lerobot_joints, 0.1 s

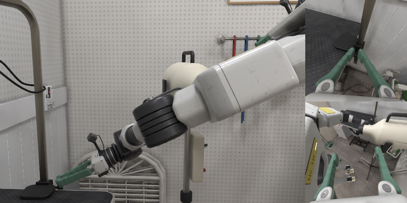R joints 121 45 -40 140 -66 26 -55, 341 -57 1365, 7 80 -60, 100 -9 0, 124. L joints 78 49 -78 75 -16 -79 -57, 694 637 913, 44 80 -41, 87 -50 -3, 12. Torso joints 492. Camera -186 997 1321, 75 -65 -15, -65 -76 0
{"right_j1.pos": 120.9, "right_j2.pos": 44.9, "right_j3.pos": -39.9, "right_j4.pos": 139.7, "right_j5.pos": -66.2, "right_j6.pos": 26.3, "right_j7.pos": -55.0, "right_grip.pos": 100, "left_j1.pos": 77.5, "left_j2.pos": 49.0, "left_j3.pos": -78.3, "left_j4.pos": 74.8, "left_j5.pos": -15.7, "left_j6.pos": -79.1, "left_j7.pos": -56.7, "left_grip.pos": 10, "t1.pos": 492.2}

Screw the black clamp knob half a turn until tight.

{"right_j1.pos": 120.8, "right_j2.pos": 44.9, "right_j3.pos": -39.9, "right_j4.pos": 139.7, "right_j5.pos": -66.2, "right_j6.pos": 26.3, "right_j7.pos": -55.1, "right_grip.pos": 100, "left_j1.pos": 77.8, "left_j2.pos": 48.6, "left_j3.pos": -78.2, "left_j4.pos": 74.3, "left_j5.pos": -16.9, "left_j6.pos": -79.1, "left_j7.pos": -57.9, "left_grip.pos": 6, "t1.pos": 492.3}
